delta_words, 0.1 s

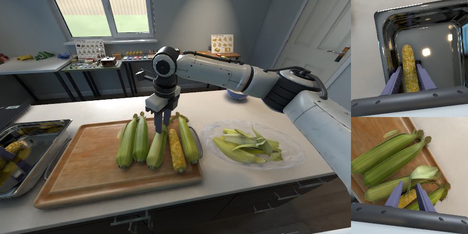R -53 355 351, -12 99 8, 54 -1 84, 39. L -669 423 252, -2 99 14, 99 0 12, 47. Base. Head -12 41. Camera 452, 0 66 75, 100 0 0

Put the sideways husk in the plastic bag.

R right 0 tipaway 0 close 39 L right 0 tipaway 0 B500500500 E499500
